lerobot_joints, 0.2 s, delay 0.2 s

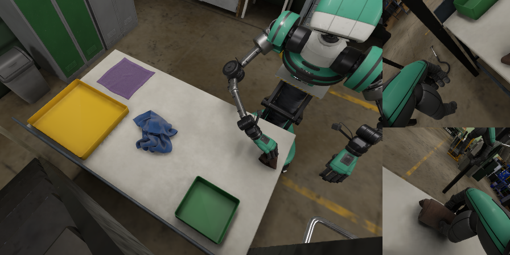R joints 61 22 -59 80 96 -62 -56, 504 64 52, -2 27 -96, -6 96 27, 15, tips 16 35 122, 21 65 125, 5 65 124, -13 62 122, -28 63 110. L joints 25 54 -4 125 48 -90 30, 481 296 150, -2 -1 -100, -100 0 2, 41, tips 15 -19 124, 21 -75 125, 4 -74 125, -13 -75 122, -28 -77 109. Torso joints 230. Base. Camera 1090 25 1044, -40 -30 -86, -62 79 1
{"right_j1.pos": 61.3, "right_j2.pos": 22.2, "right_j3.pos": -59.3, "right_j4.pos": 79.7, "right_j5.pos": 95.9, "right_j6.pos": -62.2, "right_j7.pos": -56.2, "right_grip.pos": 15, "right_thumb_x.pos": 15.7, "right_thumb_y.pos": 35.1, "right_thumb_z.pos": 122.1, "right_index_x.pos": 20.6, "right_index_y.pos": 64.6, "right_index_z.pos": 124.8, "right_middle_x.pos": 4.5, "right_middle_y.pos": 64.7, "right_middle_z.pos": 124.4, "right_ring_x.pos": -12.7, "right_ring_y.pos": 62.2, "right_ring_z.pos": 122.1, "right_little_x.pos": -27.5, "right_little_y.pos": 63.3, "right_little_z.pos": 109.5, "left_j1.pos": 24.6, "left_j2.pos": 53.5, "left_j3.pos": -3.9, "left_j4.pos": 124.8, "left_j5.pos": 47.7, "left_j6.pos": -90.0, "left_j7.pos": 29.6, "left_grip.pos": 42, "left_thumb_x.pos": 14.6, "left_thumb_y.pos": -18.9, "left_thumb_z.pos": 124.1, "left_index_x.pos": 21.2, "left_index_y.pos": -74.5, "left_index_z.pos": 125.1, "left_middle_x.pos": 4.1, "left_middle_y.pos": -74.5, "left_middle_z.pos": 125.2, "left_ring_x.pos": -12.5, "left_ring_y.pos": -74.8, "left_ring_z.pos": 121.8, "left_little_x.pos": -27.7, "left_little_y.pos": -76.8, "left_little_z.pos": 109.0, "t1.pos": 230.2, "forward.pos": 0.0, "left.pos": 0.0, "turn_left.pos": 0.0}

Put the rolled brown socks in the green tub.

{"right_j1.pos": 59.6, "right_j2.pos": 33.4, "right_j3.pos": -54.8, "right_j4.pos": 91.4, "right_j5.pos": 90.3, "right_j6.pos": -54.3, "right_j7.pos": -40.5, "right_grip.pos": 0, "right_thumb_x.pos": 16.7, "right_thumb_y.pos": 44.1, "right_thumb_z.pos": 120.1, "right_index_x.pos": 20.8, "right_index_y.pos": 56.3, "right_index_z.pos": 123.3, "right_middle_x.pos": 4.7, "right_middle_y.pos": 62.1, "right_middle_z.pos": 123.6, "right_ring_x.pos": -12.7, "right_ring_y.pos": 60.2, "right_ring_z.pos": 121.1, "right_little_x.pos": -27.5, "right_little_y.pos": 62.3, "right_little_z.pos": 109.5, "left_j1.pos": 24.5, "left_j2.pos": 53.5, "left_j3.pos": -3.8, "left_j4.pos": 124.8, "left_j5.pos": 47.7, "left_j6.pos": -90.0, "left_j7.pos": 29.6, "left_grip.pos": 42, "left_thumb_x.pos": 14.8, "left_thumb_y.pos": -19.2, "left_thumb_z.pos": 124.2, "left_index_x.pos": 21.2, "left_index_y.pos": -74.3, "left_index_z.pos": 125.1, "left_middle_x.pos": 4.1, "left_middle_y.pos": -74.7, "left_middle_z.pos": 125.2, "left_ring_x.pos": -12.5, "left_ring_y.pos": -75.1, "left_ring_z.pos": 121.8, "left_little_x.pos": -27.6, "left_little_y.pos": -76.9, "left_little_z.pos": 108.9, "t1.pos": 230.3, "forward.pos": -0.1, "left.pos": -0.2, "turn_left.pos": 0.0}
